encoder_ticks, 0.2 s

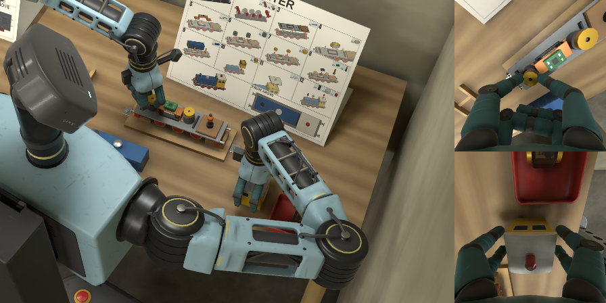R joints 74 67 -89 125 76 -82 -131, 382 -238 39, 0 0 -100, -99 -16 0, 78, tips 18 -47 131, 19 47 131, -19 47 131, -19 -47 131. L joints 109 28 -115 109 -79 70 -42, 416 69 91, 0 0 -100, -47 -88 0, 18, tips 19 18 131, 19 -17 133, -19 19 81, -19 -12 104. Torso joints 676. Base. Camera -388 -540 1459, 48 24 -84, 52 -85 6
2887,2814,1039,3469,2918,1111,559,78,18,-47,131,19,47,131,-19,47,131,-19,-47,131,3283,2365,736,3290,1147,2839,1564,18,19,18,131,19,-17,133,-19,19,81,-19,-12,104,676,0,0,2048

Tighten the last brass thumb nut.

2886,2814,1039,3469,2918,1111,559,79,18,-48,131,19,48,131,-19,47,131,-19,-46,131,3256,2385,760,3274,1130,2864,1110,3,19,7,127,19,2,126,-19,21,85,-19,-21,91,676,0,0,2048
